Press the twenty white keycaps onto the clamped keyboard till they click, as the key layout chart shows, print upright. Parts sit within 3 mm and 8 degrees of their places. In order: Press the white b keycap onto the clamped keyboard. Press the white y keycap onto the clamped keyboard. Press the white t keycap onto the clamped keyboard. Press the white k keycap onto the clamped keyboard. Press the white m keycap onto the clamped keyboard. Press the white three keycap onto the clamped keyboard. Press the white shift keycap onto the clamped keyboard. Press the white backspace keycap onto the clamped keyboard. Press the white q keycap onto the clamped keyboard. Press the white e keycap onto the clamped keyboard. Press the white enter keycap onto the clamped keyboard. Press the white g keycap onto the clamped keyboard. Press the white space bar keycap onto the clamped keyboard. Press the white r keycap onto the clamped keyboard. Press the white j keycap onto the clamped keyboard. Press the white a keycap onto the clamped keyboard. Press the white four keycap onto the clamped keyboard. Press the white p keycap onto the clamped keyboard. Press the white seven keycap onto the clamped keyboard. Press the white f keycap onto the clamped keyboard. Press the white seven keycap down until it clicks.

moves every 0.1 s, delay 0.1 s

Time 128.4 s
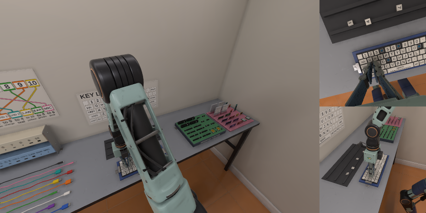C534 R450668348500600500590500543006e475523311

hold
R500500500
R500491502499500500519
R496485513500499500500
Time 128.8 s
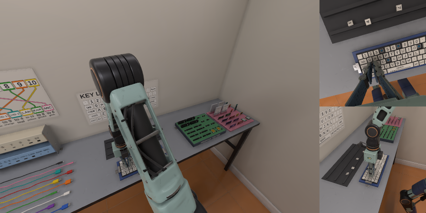C534 R450667347500600500590500543007e475523309

R492485525
R489489536500499500500
R487492544499498500500
R486496547500498500500
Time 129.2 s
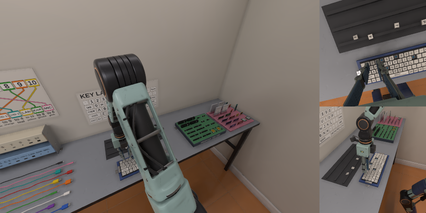C534 R446661360500600500590500544025e476523311

R486502546500498500500
R489505538
R492506527501499500500
R496504514
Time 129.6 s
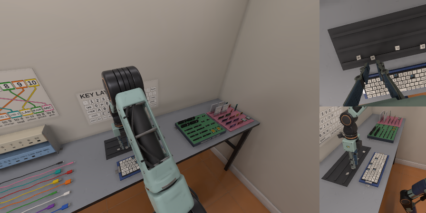C534 R441662378501600499589500546025e474533321

hold
R500500500501500501500
hold
R500501500
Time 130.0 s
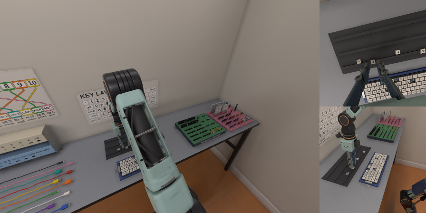C534 R440662380500600500588500547025e473535324

R500508501
R501514501
R500515501
R500511500
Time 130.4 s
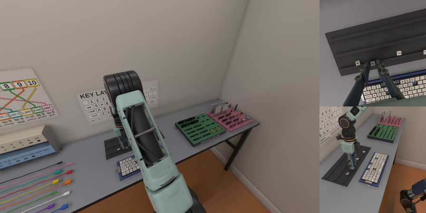C534 R440666380500600500588500547025e472537325

R500506500
R500502500
hold
R500501500500500500486
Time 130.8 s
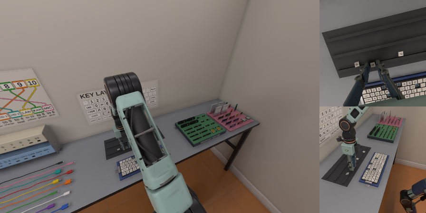C534 R440669381500600500588500547025e472538326

hold
hold
hold
hold
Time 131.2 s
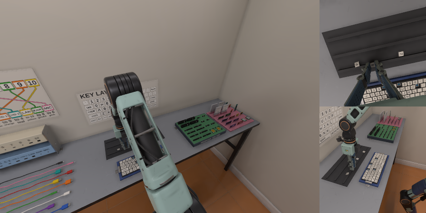C534 R440669381500600500588500547015e472538326

hold
R500500500500500500494
hold
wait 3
R500492500
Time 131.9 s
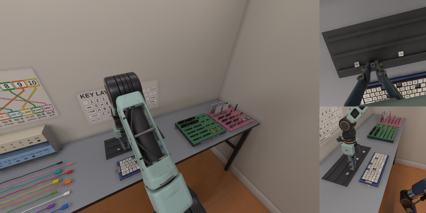C534 R440669380500600500588500547015e472538326

R500484500500501500500
R503485496500509500500
R506492492500519499500
R509496488500527499500
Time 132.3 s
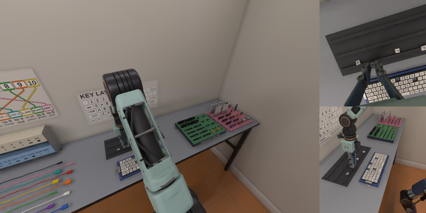C534 R441664379500600500593500538015e473535324

R511496487500531500500
R511496486500533500500
R511497486500534500500
R511499486500534499500
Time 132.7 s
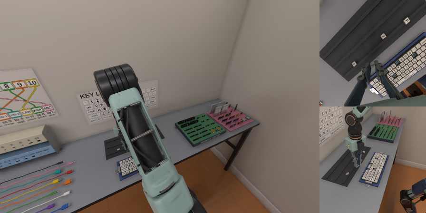C534 R446662373500600500600500491015e471531318

R511500486500534499500
R511501485500534500500
R511502485500533500500
R511503486500533499500
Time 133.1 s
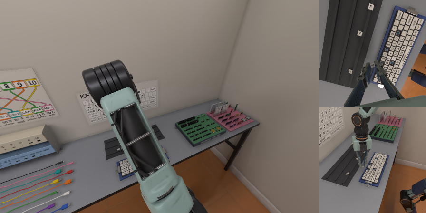C534 R451662367500600500581500442015e470528312

R510504487500532499500
R509505488500527500500
R507504491500521500500
R504502495500511500500
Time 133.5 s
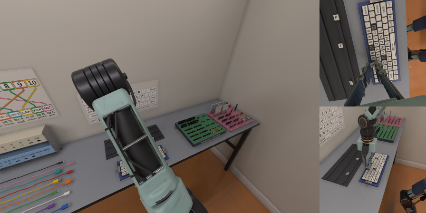C534 R455664362500600500549500413015e467526308

hold
R500500500
R500500500500500500500
R500501500
R499505500
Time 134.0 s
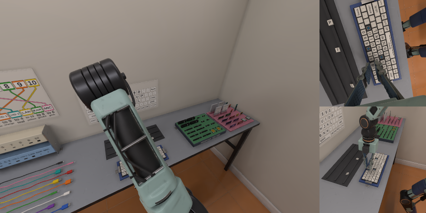C534 R456664361500600500543500410015e467526307

R499509500
R499508500
R499503501500500500510
R500501500500500500505
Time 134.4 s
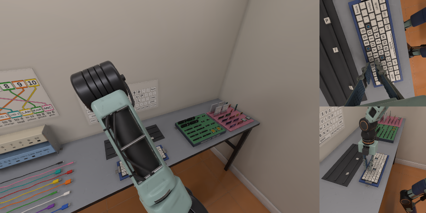C534 R455667361500600500543500410015e466528309

R500500500
hold
hold
R500497500
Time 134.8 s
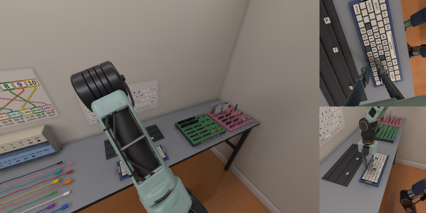C534 R455667361500600500543500410020e466528309

R500494500500500500488
R500495500
hold
hold
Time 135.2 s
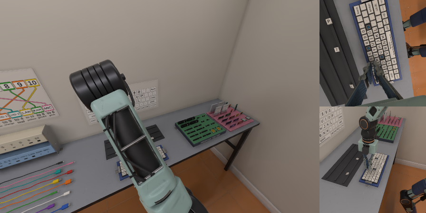C534 R455665361500600500543500410007e466527308

R500501500
R500508500
R500515500
R500512500
hold
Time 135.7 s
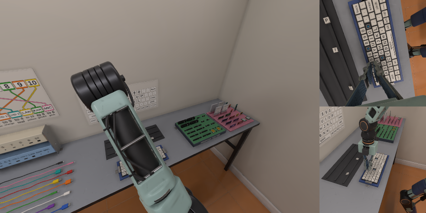C534 R455668361500600500543500410007e465528310

hold
R500500500
R501491501500499500518
R506486508500491500500
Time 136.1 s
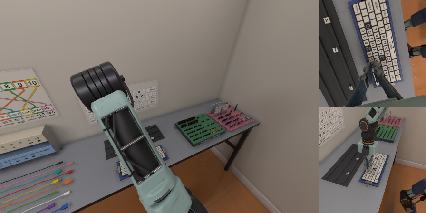C534 R455667361500600500543500410007e466528309

R512487516500482500500
R516491523499475501500e514499513
R519491527499469501500e517501516
R521492529500467500500e520502518
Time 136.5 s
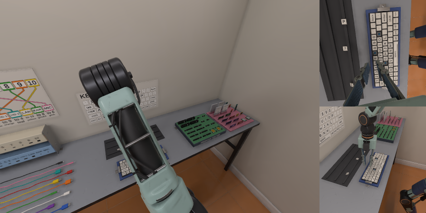C534 R460662367500600500564500423025e470526311

R521494530500468500500
R520496529500468500500
R520498529500468500500
R521500530500468500500
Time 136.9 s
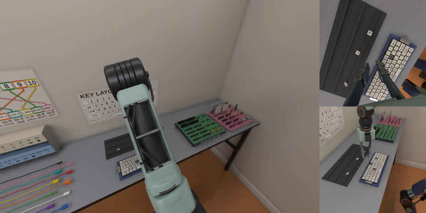C534 R469659380500600499593500463025e479528319

R521503530500467500500
R521505530500467501500
R520506528500469501500
R517506524501474500500
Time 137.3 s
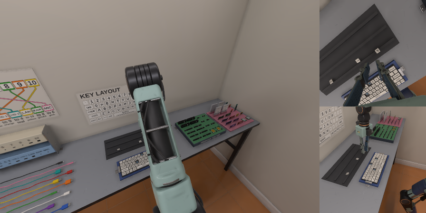C534 R478660393500600499599500512025e488533329

R512506518501480500500
R505504508500489500500
R502501503
hold
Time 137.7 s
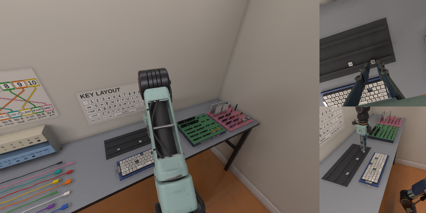C534 R484662401500600499591500542025e493537334

hold
R501508499
R501515500
R500515500
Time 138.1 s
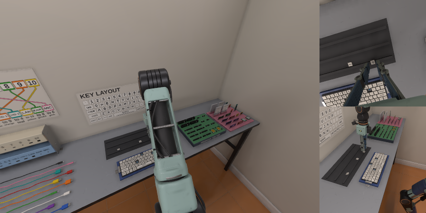C534 R484664401500600500591500542025e493538335

R500510500
R500506500
hold
R500501500
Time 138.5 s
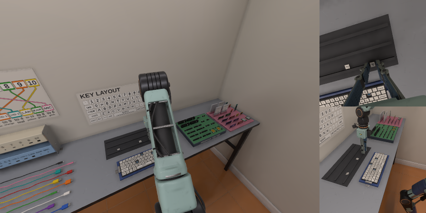C534 R484668401500600499591500542025e493541337

R500501500500500500486
hold
hold
hold
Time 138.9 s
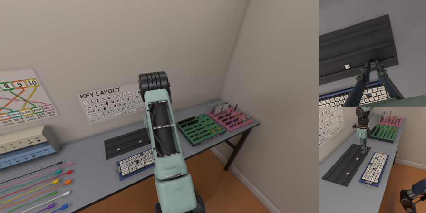C534 R484669401500600499591500542016e493541337

hold
hold
R500500500500500500494
hold
hold
